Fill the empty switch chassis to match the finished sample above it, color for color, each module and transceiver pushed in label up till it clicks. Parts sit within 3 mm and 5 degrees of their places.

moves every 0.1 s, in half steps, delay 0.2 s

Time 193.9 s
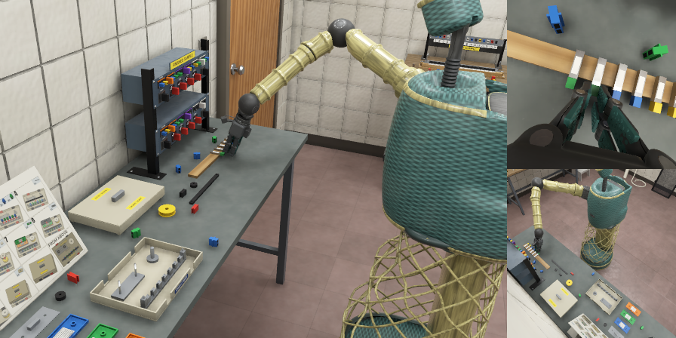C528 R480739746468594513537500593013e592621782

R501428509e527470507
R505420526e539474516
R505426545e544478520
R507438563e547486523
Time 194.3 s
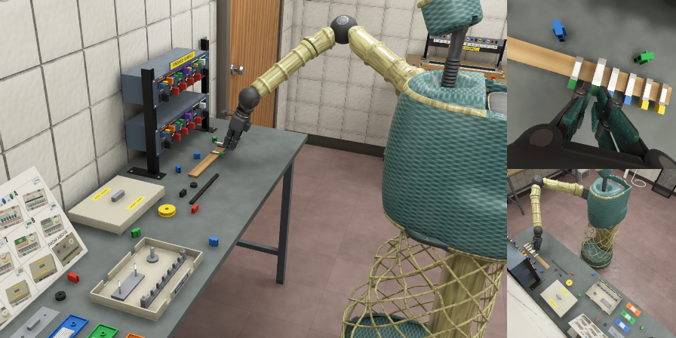C528 R480730747467594513537500593013e595617782

R506448571501498498500e544494524
R501448578e540498523
R490450578e528502516
R475456578500500500500
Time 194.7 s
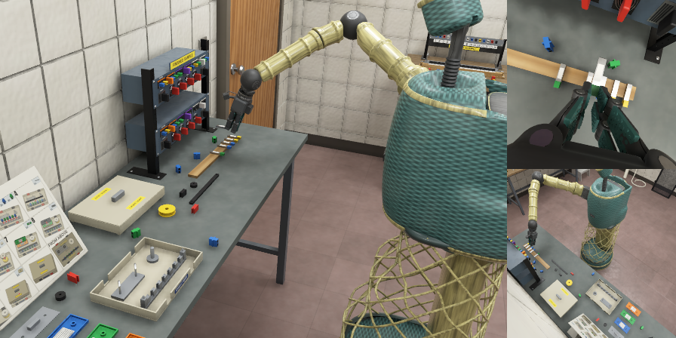C528 R482716759468594512536500593013e605614787

R462462573
R450470564500500500500
R450480549e469518492
R458486535
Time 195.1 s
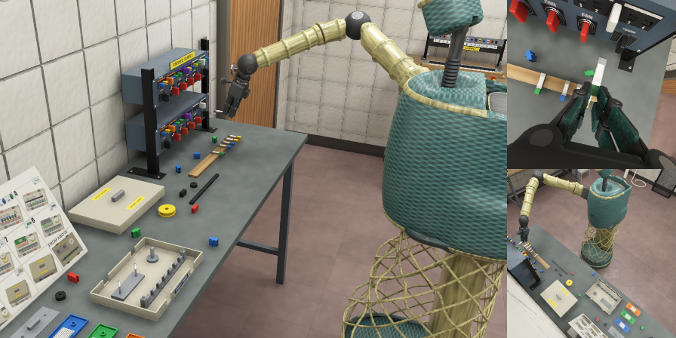C528 R477706776468594512535500594013e608615789

R468494521502500501500
R479496509
R488498502
hold
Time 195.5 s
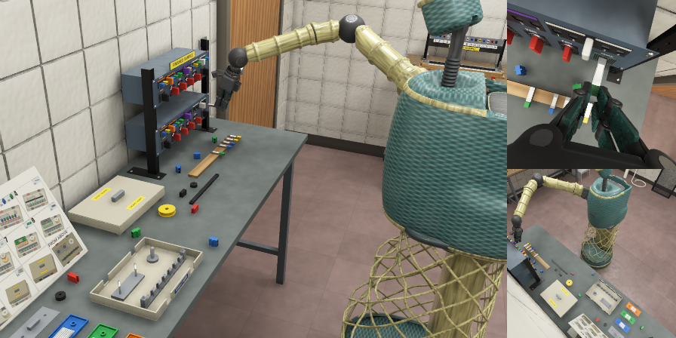C528 R468703785469594511535500594013e602618787

hold
hold
hold
hold
R499496497
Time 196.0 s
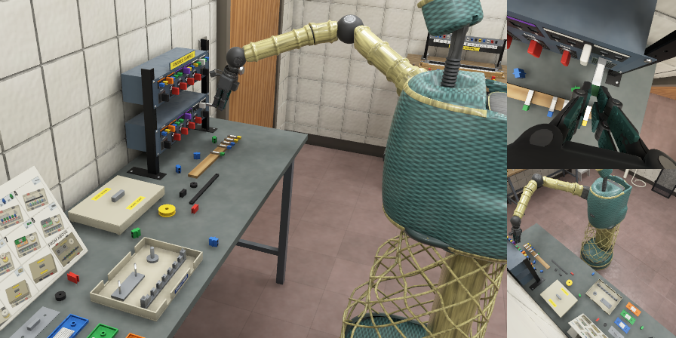C528 R467703786468594512535500594013e601618787

hold
hold
R501500498
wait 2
R493498501
R488500504499500502500
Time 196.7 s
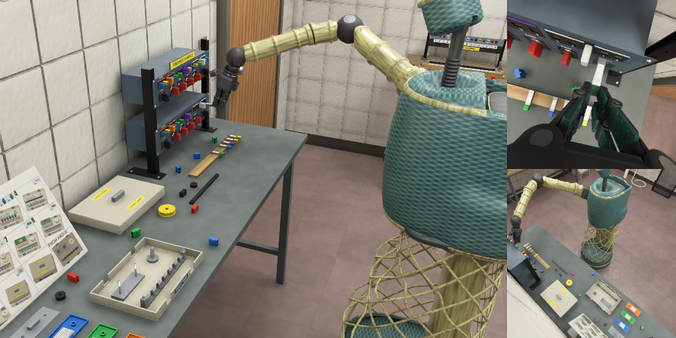C528 R467702785468594512535500594013e601618786

R485500505
R485500505
R481498505502500501500
R473498508
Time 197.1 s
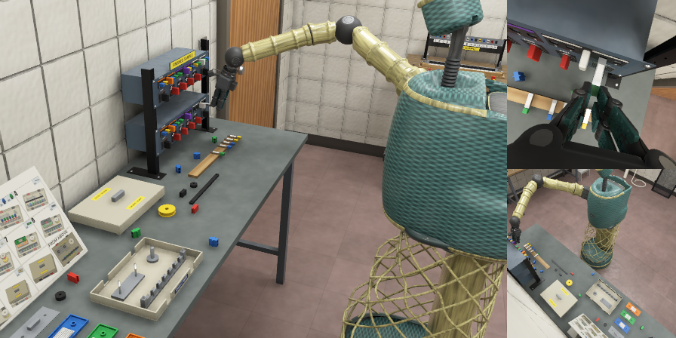C528 R465703786468594511535501594013e599619786

R472500510
R474504511
hold
hold
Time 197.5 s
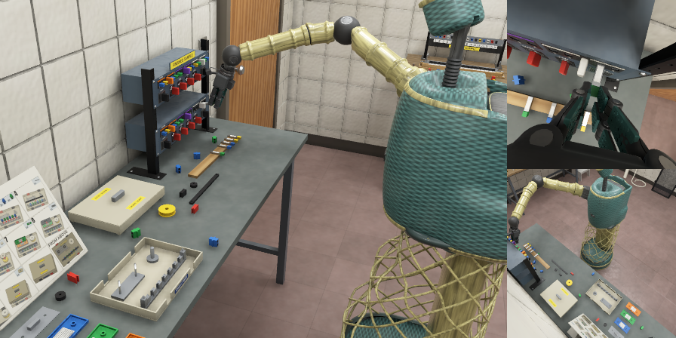C528 R461702787468594512535500593013e597619784

hold
hold
R501500498500500500510
R501500498500500500506
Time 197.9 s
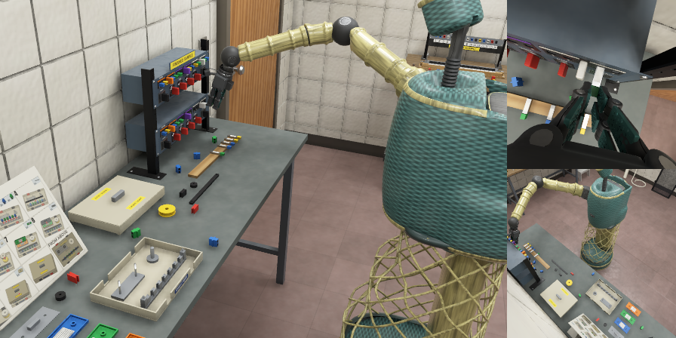C528 R461702788468594512536500593013e596620784

hold
hold
R505500498
R516502493e515502510
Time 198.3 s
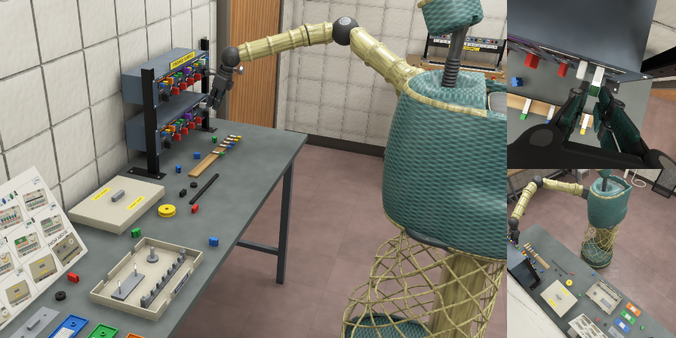C528 R461703788468594512536500593019e596620784

R523502492500498500500
R525504491
R518502492
R509500495
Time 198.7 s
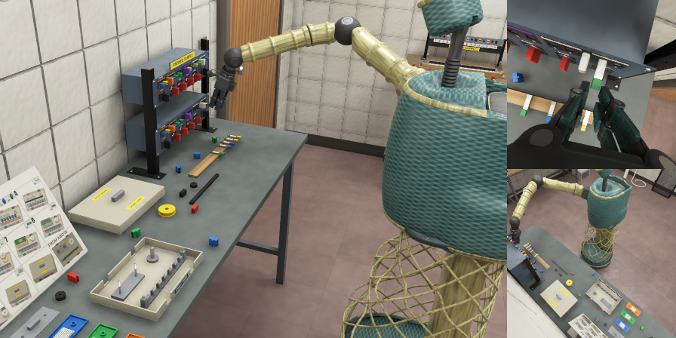C528 R463703787468594512535500594019e598620786

hold
hold
R501498498500500500481
R501498498
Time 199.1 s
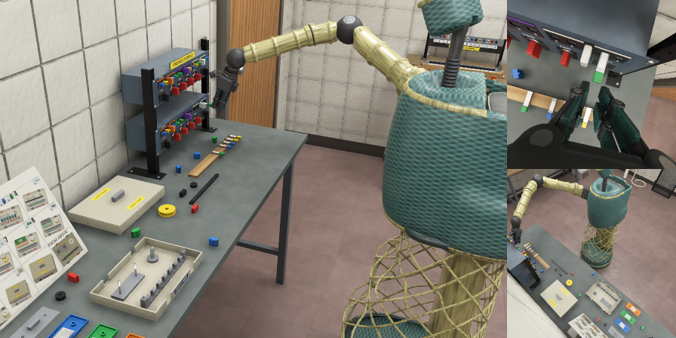C528 R466704786468594512535500594019e601619787

hold
hold
R498500499
R491500501
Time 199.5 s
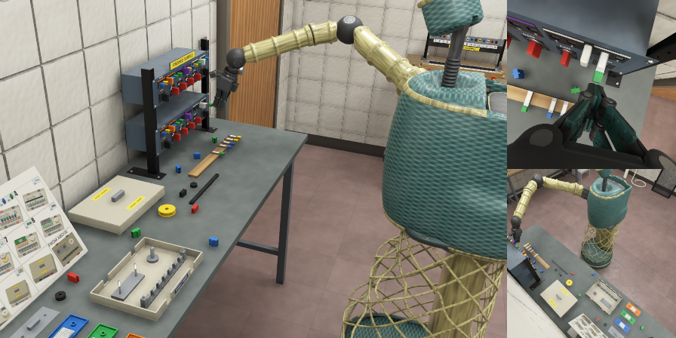C528 R466704786468594512535500594000e601619787

R483500504
R473498508
R462500513
R465500512
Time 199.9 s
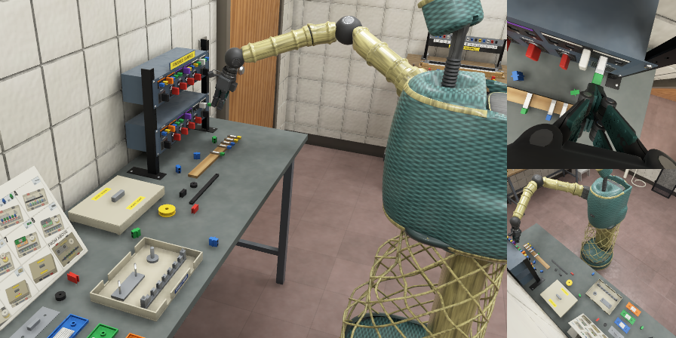C528 R465703786468594512535500594000e599619786

R470500510e476518490
R477498508
R472498510
R471500512
